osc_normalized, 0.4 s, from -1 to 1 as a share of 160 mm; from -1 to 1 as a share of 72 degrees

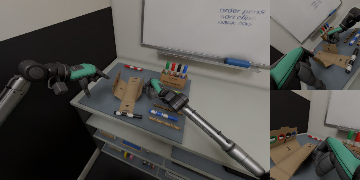R 600 -68 50, 40 54 -74, 90 -6 44, 0, tips 21 44 80, 17 48 125, 6 44 74, -10 40 66, -22 39 60. L 525 137 154, 23 -24 -94, -65 69 -33, 68, tips 15 11 123, 15 -101 125, 7 -43 74, -10 -40 66, -21 -39 60. Base. Head -2 36. Camera 146 -3 489, 72 -3 -70, -3 -100 0

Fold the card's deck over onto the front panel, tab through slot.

[0.000, 0.000, 0.000, 0.000, 0.000, 0.000, 1.00, 0.000, 0.000, 0.000, 0.000, 0.000, 0.000, 0.000, 0.000, 0.000, 0.000, 0.000, 0.000, 0.000, 0.000, 0.000, 0.086, 0.004, -0.004, 0.004, 0.009, -0.019, -0.11, -0.003, -0.092, 0.004, 0.000, 0.080, 0.013, 0.000, 0.000, 0.000, 0.000, 0.000, 0.000, 0.000, 0.000, 0.000, 0.000, 0.000, 0.000, 0.000, 0.000]
